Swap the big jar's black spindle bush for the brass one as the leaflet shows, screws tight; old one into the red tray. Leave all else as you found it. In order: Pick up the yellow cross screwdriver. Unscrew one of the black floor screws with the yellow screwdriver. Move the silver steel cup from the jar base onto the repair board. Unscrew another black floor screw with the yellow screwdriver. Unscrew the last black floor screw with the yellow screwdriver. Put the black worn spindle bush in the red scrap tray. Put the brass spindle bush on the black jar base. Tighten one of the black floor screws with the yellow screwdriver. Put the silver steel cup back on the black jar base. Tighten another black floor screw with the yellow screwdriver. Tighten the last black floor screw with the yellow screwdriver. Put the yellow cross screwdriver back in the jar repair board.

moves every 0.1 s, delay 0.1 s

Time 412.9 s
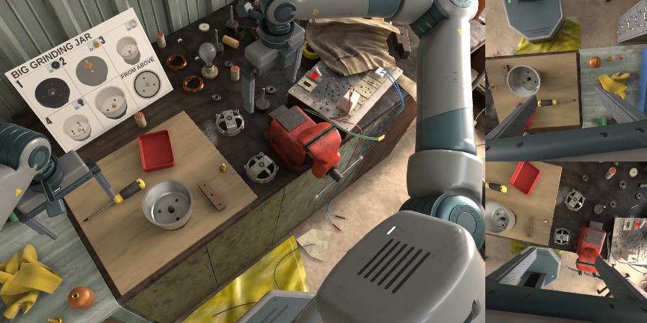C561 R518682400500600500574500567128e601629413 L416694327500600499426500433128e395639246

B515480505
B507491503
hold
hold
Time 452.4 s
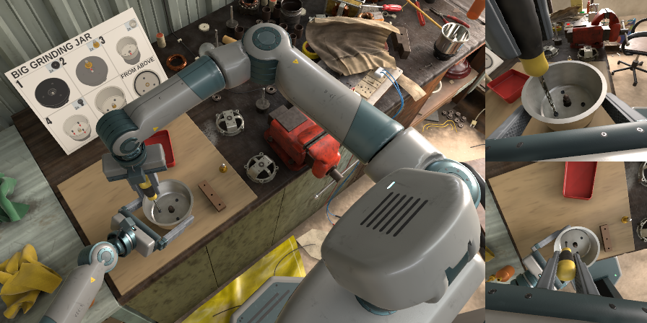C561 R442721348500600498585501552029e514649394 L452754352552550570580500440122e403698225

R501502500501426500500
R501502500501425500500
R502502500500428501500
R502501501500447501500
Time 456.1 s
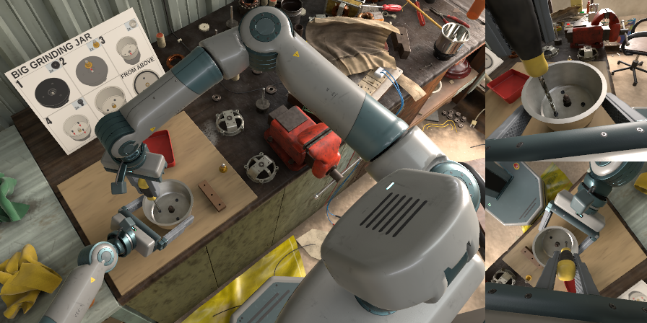C561 R442721348501600501402500522029e513634390 L452754352552550570580500440122e402698225

R502503500500453500500
R502503500500434500500
R502503500500428500500
R502503500500425500500
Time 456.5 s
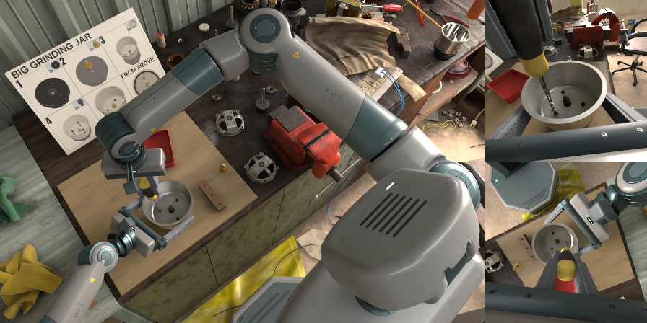C561 R442721348500600501404500472029e514637391 L452754352552550570580500440122e402698225

R502503500500424500500
R502503500500424500500e500512503
R502503500500424500500
R502503500500425500500
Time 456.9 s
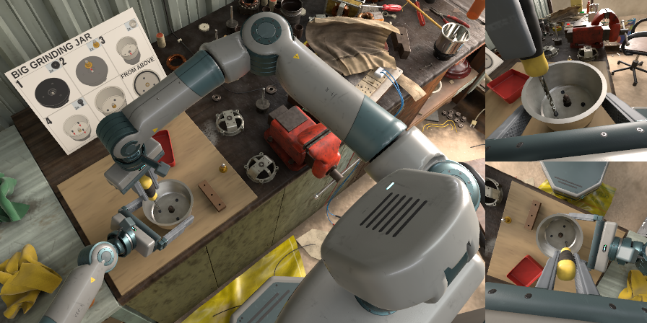C561 R442721348499600501458500409029e514640393 L452754352552550570580500440122e402698225

R502503500500425500500
R502503500500425500500
R502503500500424500500
R502503500500424500500
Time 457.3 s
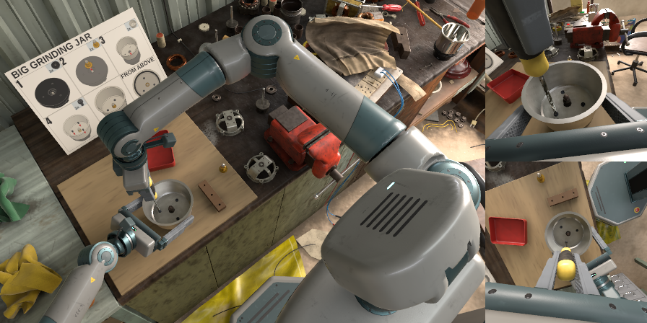C561 R442721348499600500540500408029e514644394 L452754352552550570580500440122e402698225

R502503500500424500500
R502503500500424500500
R502503501500425500500e499508500
R502503501500425500500
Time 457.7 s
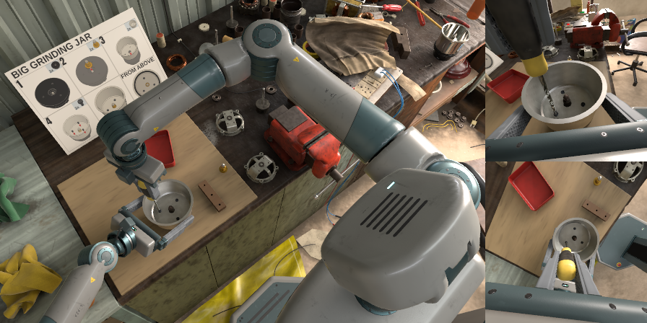C561 R442721348500600499598500480029e514646394 L452754352552550570580500440122e402698225

R502503501500425500500
R502503500500424501500
R502503500500424501500
R502503500500424501500
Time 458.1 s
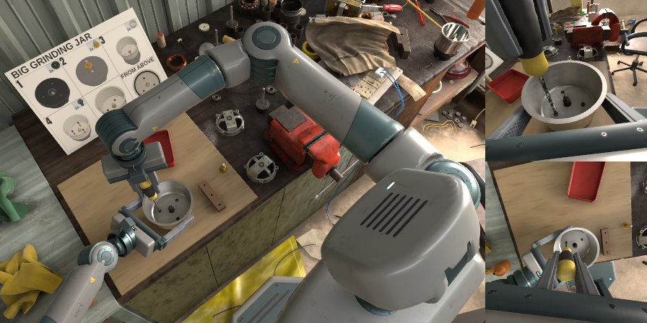C561 R442721348501600499580500561029e514648394 L452754352552550570580500440122e402698225

R502503500500424501500
R502503500500427501500
R502502500500446500500
R501500500500471500500
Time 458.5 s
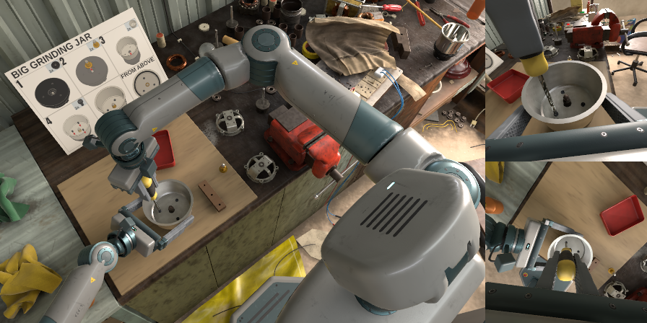C561 R443721348501600499519500598029e514650394 L452754352552550570580500440122e402698225

R501497500500508500500
R502493500500539500500e501493500
R502492500500561500500e501491500
R502493500500570500500e501491500
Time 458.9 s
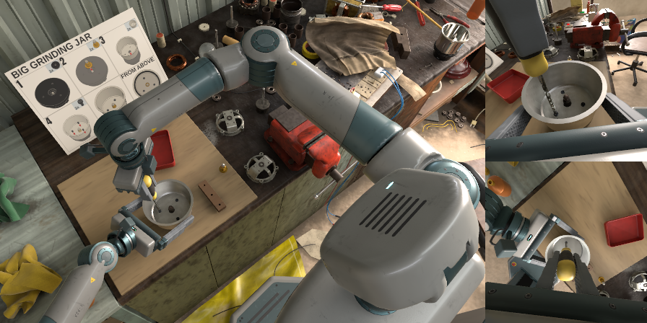C561 R442721348501600499530500595029e514648394 L452754352552550570580500440122e402698225

R501496499500573500500e501494500
R501499500500574500500e501495500
R501499500500574500500
R501499500500574501500
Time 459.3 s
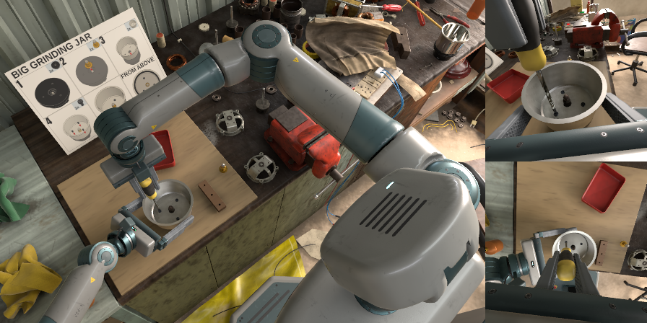C561 R442720348501600499591500542029e514645394 L452754352552550570580500440122e402698225

R501498500500574501500
R501499500500575500500
R501499500499575500500
R501499499499575500500
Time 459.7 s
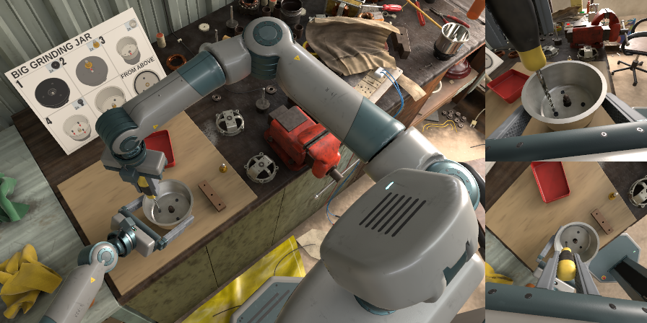C561 R442720348499600499591500459029e515643394 L452754352552550570580500440122e402698225

R501498500500574500500
R501498500500574500500e499489497
R501499500500574500500
R501499500500574500500
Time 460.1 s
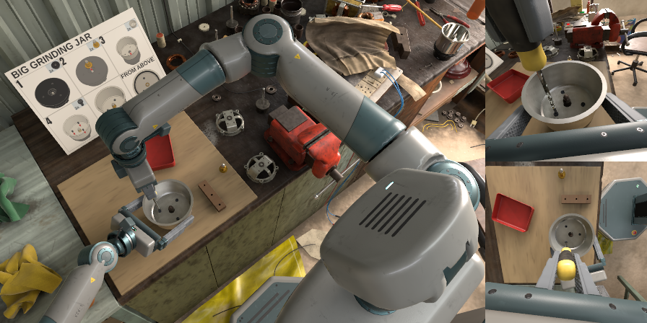C561 R442719348499600500519500402029e515640393 L452754352552550570580500440122e402698225

R502499501500574500500
R502498501500574500500
R502498501500575500500
R502499500500575500500
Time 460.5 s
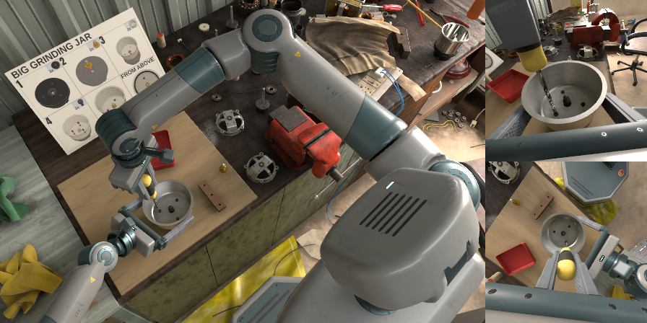C561 R442719348499600500448500415029e514637392 L452754352552550570580500440122e402698225

R502499500500575500500e496489493
R502501500500574500500
R502503500500572500500
R502505500500555500500
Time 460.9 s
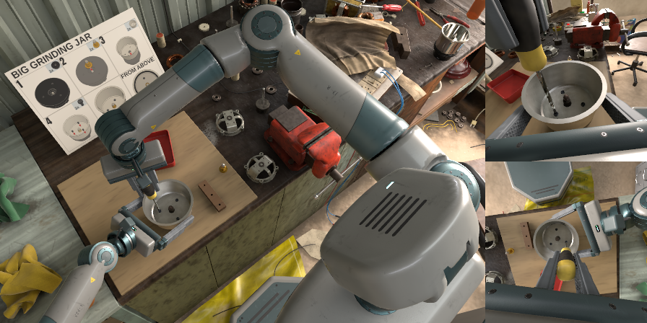C561 R442720348500600501401500483029e514633390 L452754352552550570580500440122e402698225

R501506500
R502505500500494500500
R501503500500461500500
R501503500500438500500
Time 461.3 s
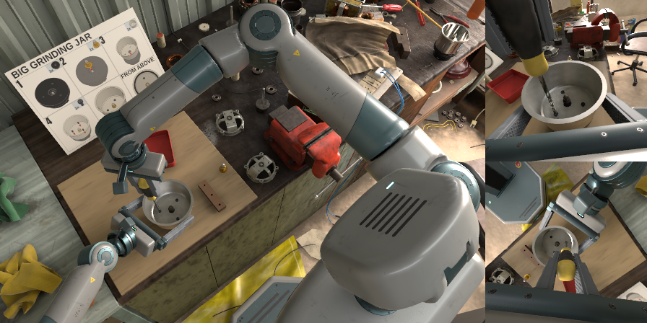C561 R442721348500600501400500504029e513633390 L452754352552550570580500440122e402698225

R501503500500428500500
R501503500500424500500
R502503500500423500500e501512504
R502503500500424500500
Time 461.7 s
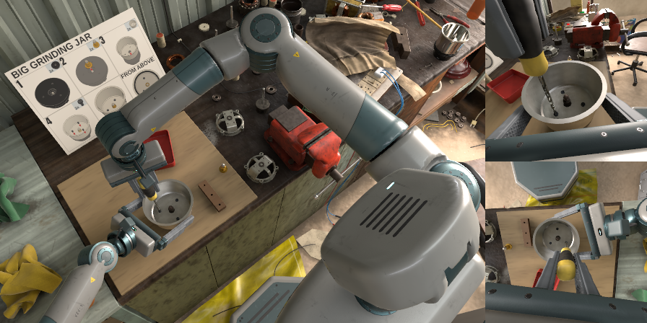C561 R442721348499600501430500429029e514637392 L452754352552550570580500440122e402698225

R502503500500425500500
R502503500500426500500
R502503500500426500500
R502503500500427500500
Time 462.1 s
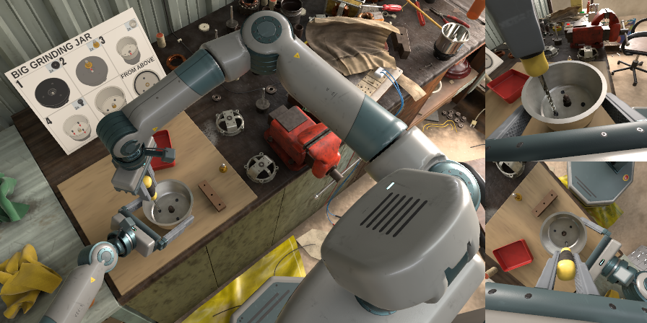C561 R442721348499600500496500400029e514640393 L452754352552550570580500440122e402698225

R502503500500427500500
R502503500500427500500
R502503500500426500500
R502503501500426500500
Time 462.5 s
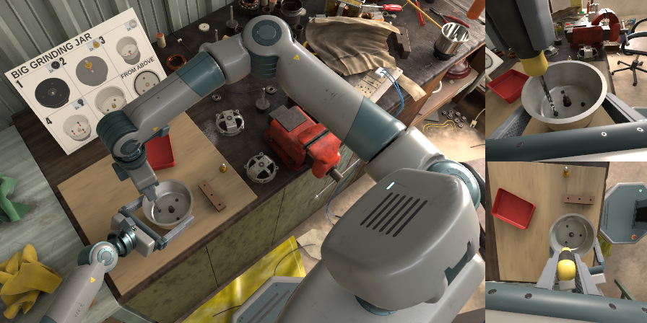C561 R442721348499600499578500437029e514644393 L452754352552550570580500440122e402698225

R502503500500427500500e500509501
R503503501500427500500
R502503500500427501500
R502503500500426500500
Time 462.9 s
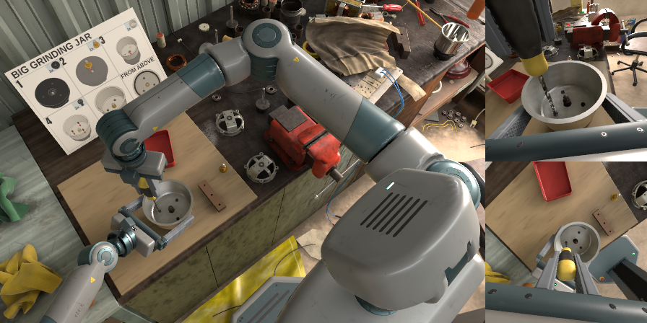C561 R442721348500600499600500504029e514646394 L452754352552550570580500440122e402698225

R502503500500426500500
R502503501500426500500
R502503501500427501500
R502503501500431501500
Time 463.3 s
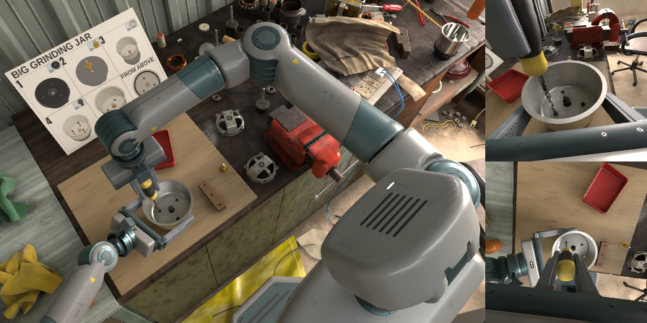C561 R442721348501600499564500577029e514648394 L452754352552550570580500440122e402698225

R502503500500450501500
R502503500500471500500
hold
hold
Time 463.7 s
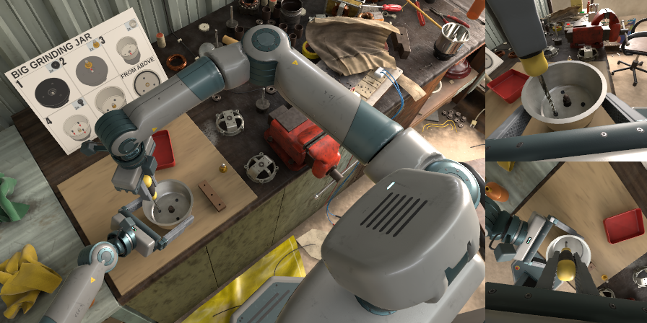C561 R442721348501600499517500599029e514649394 L452754352552550570580500440122e402698225

hold
hold
R502498500
R502493500500503500500
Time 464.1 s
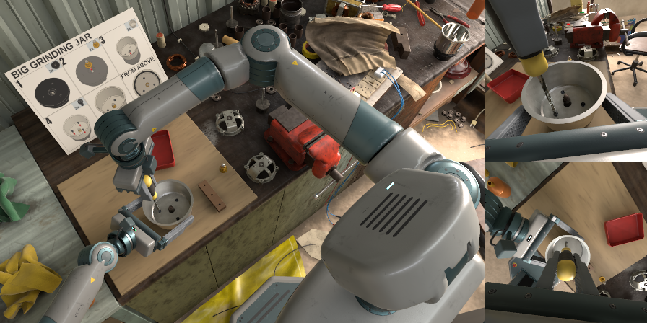C561 R442721348501600499515500599029e514649394 L452754352552550570580500440122e402698225

R502489500500523500500e500491499
R501486499500546500500e501487499
R501488498500563500500
R502492496500570500500
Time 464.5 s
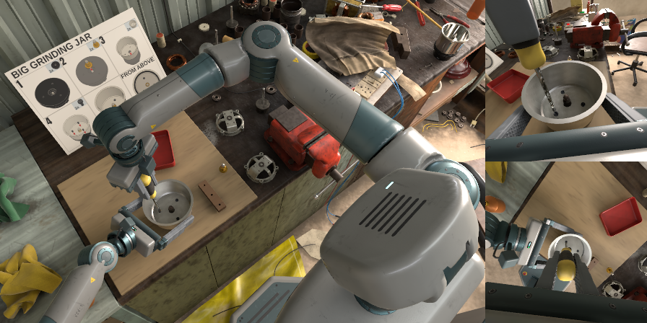C561 R442718348501600499553500585029e514645394 L452754352552550570580500440122e402698225

R503494494500572500500
R504494492500571500500
R505495491500571501500
R506497490500570501500
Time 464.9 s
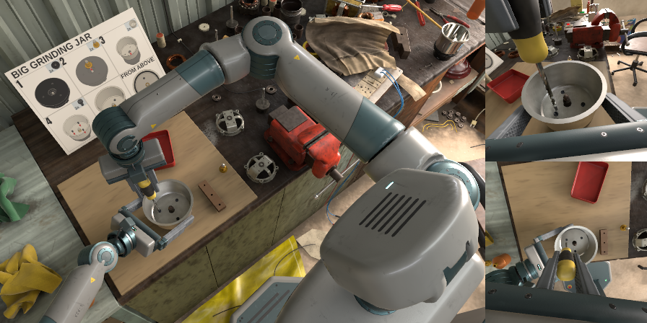C561 R443716346500600499598500519029e514642393 L452754352552550570580500440122e402698225

R509498490500570500500e500489498
R511499490499570500500e501489499
R512499491499570500500e503487500
R514499492499570500500
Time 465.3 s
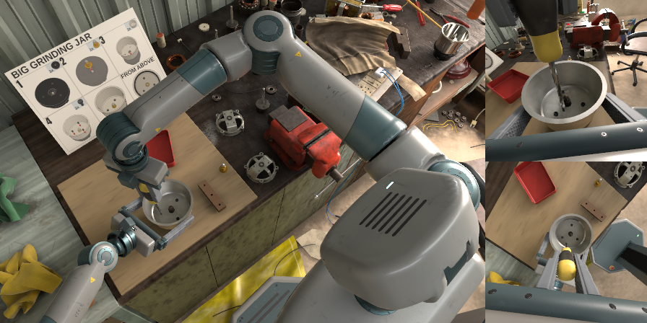C561 R446716342499600499576500435029e515638393 L452754352552550570580500440122e402698225

R515499495500571500500
R516499497500571500500
R516499499500571500500
R516498501500572500500
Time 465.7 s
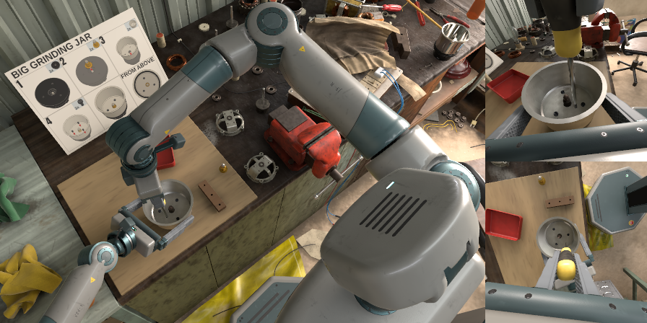C561 R451716341499600500505500400029e517633393 L452754352552550570580500440122e402698225

R514499502499573500500e506484500
R513499504500573500500
R510500504500574500500
R509501504500574499500
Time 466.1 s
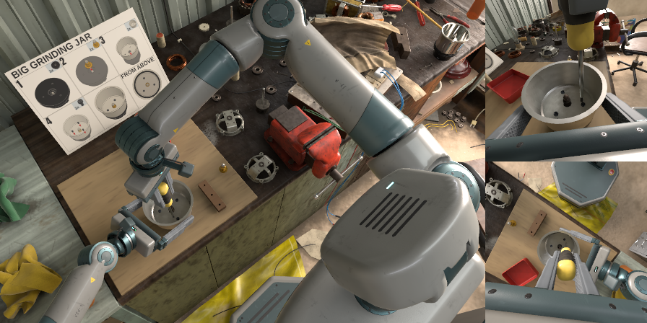C561 R454716342499600501437500422029e519628394 L452754352552550570580500440122e402698225

R506503502500574499500
R504504502500574500500
R503504501500561500500
R502502500500539500500
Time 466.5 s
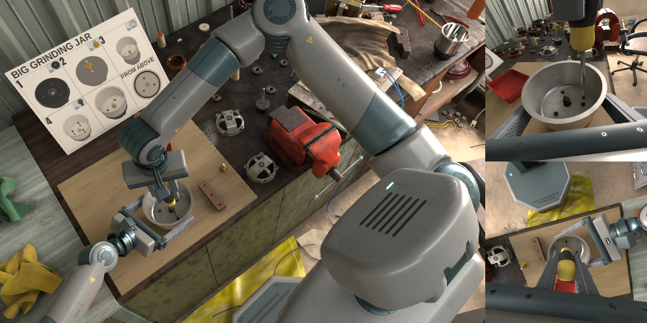C561 R455718343500600501400500493029e519624392 L452754352552550570580500440122e402698225

hold
hold
hold
hold
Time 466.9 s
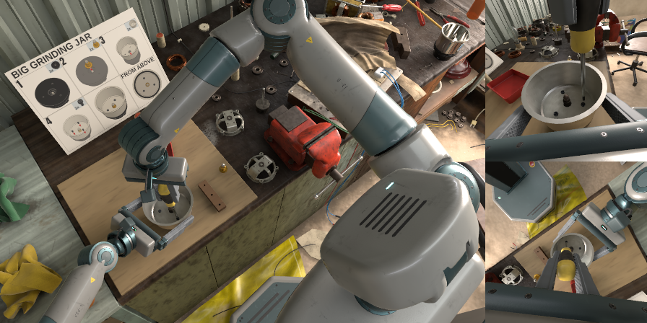C561 R455718343501600501400501509029e519623391 L452754352552550570580500440122e402698225

R502506500501501501500
R502513500502497501500
R502515500502476501500
R501510500501452500500e498514504
R501505500501435500500e501515507
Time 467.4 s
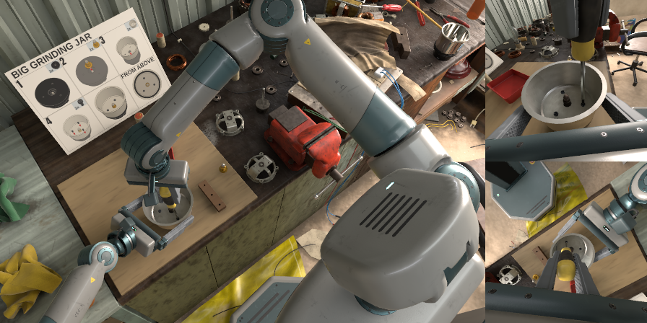C561 R456722343500600502400500496029e518626392 L452754352552550570580500440122e402698225

R501504501500428500500e501518508
R501504501500426501500e503519510
R501503501500425501500e504518510
R501503500500425501500
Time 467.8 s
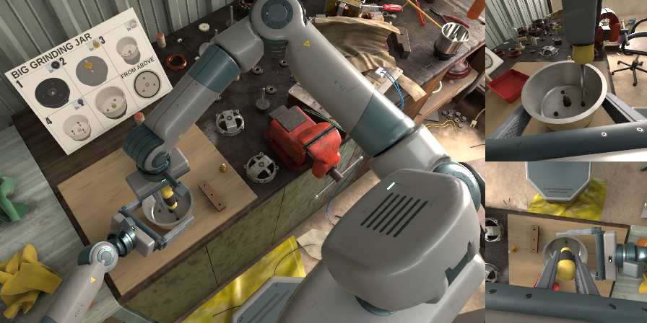C561 R455722343498600502434500425029e519630394 L452754352552550570580500440122e402698225

R501503500500425501500e504526511
R501503500500426501500e503532511
R501503500500427501500
R501503500500428501500
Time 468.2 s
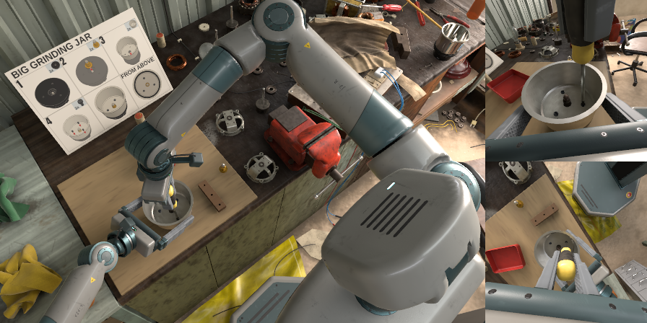C561 R455722343498600500513500401029e520637397 L452754352552550570580500440122e402698225

R501503500500428501500
R501503500500429501500
R501503500500429501500
R502503500499429501500
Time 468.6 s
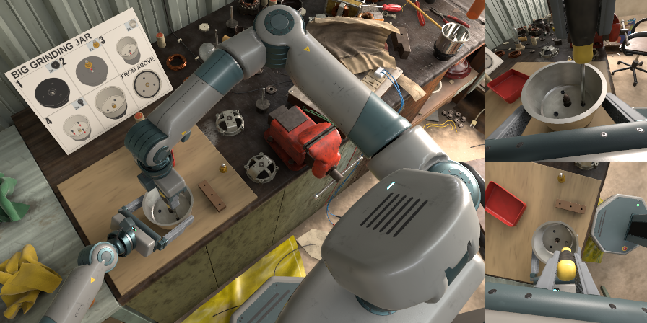C561 R455722343499600498581500441029e520642398 L452754352552550570580500440122e402698225

R502503500499427500500
R502503500500426500500e498510500
R502503500500425500500
R502503500500425500500
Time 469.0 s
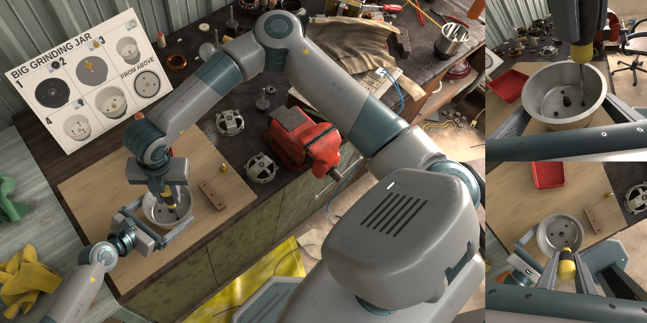C561 R456722343500600498598500520029e520644399 L452754352552550570580500440122e402698225

R502503500500425500500
R502503500500425500500
R502503500500425500500
R502503500500426500500e497506498
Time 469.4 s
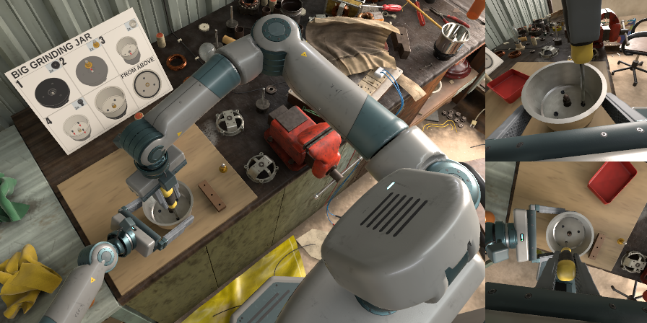C561 R456722343502600499540500592029e519647398 L452754352552550570580500440122e402698225

R502502500500443500500
R502501500500466500500
R502498500500502500500
R502494500500535500500
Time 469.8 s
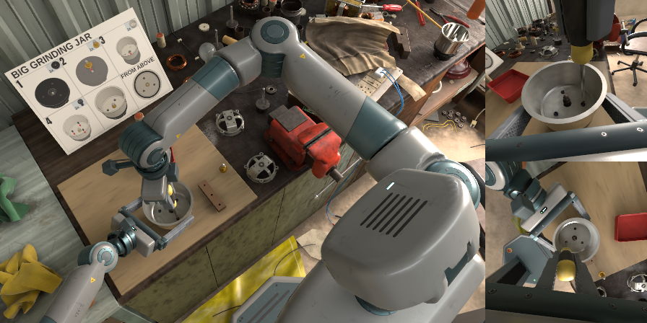C561 R456722343502600500495500600029e518647398 L452754352552550570580500440122e402698225

R502493500499558500500
R502493500499569500500
R501496500499573500500e502493501
R501498500500574500500e503490501
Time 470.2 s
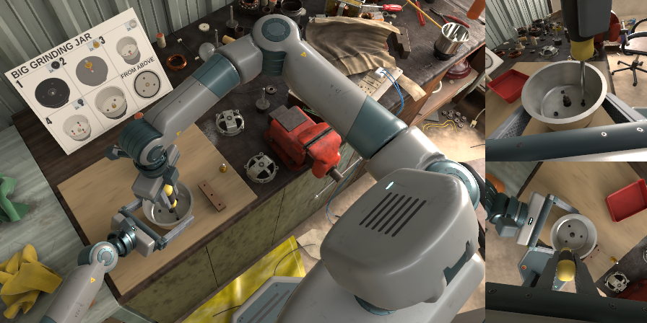C561 R456720343502600498561500579029e519645398 L452754352552550570580500440122e402698225

R501498499500574500500
R501499499500574500500
R501498500499574500500
R501499500499573500500
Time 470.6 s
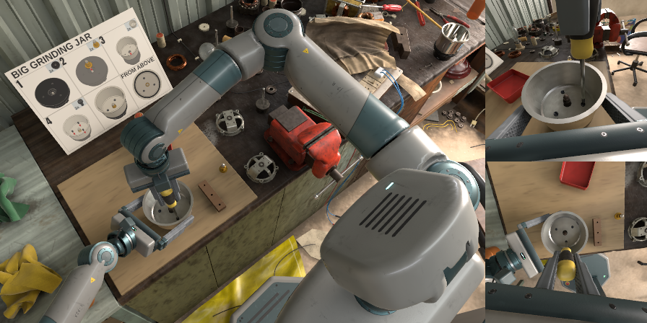C561 R456720342500600498599500517029e520642398 L452754352552550570580500440122e402698225

R501499500500572500500
R501499500500571500500
R501499500500571500500e499489497
R501499500500571501500
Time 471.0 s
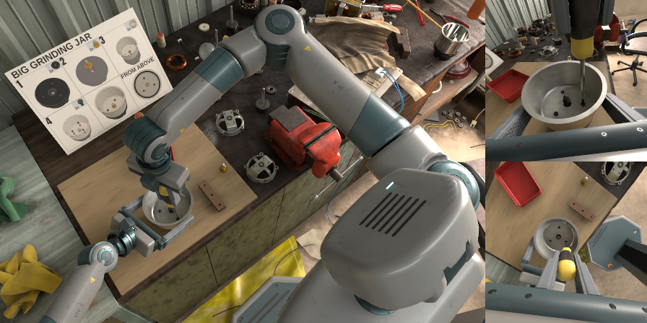C561 R455720343498600498573500431029e521639398 L452754352552550570580500440122e402698225

R501499500500571500500e499479494
R501499500500571500500
R502498501500573500500
R502498501500574500500
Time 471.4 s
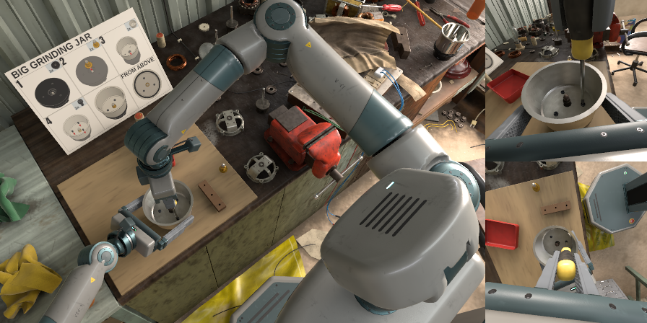C561 R455720343497600500510500400029e520633396 L452754352552550570580500440122e402698225

R502498501500574501500e497486493
R502499500500574500500
R502499500500574500500
R502500499500574500500e494485489
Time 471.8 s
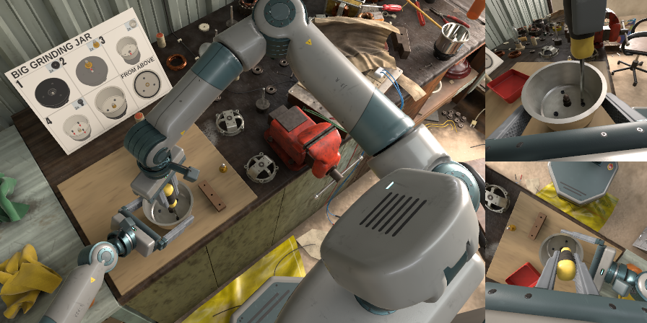C561 R455720343498600502432500427029e519628394 L452754352552550570580500440122e402698225

R502502500500574500500
R502504500500566500500
R502506500500544500500
R501506500500522500500
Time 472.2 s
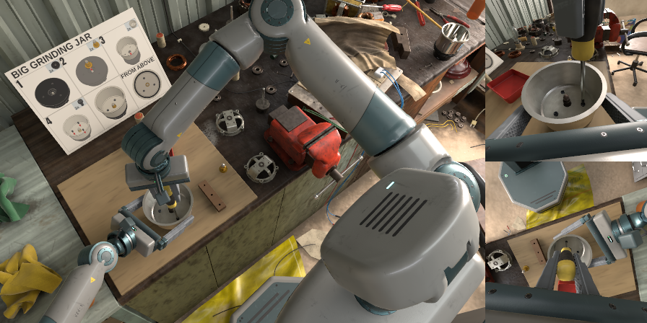C561 R456721343500600503400500498029e518624391 L452754352552550570580500440122e402698225

hold
hold
hold
hold
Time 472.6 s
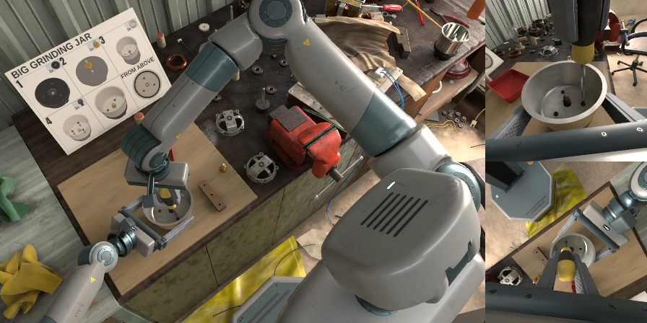C561 R455722343500600503401500510029e517624391 L452754352552550570580500440122e402698225

R502503500500476500500
R502503500500452500500
R502503500500434500500
R501503500500428500500e502519509
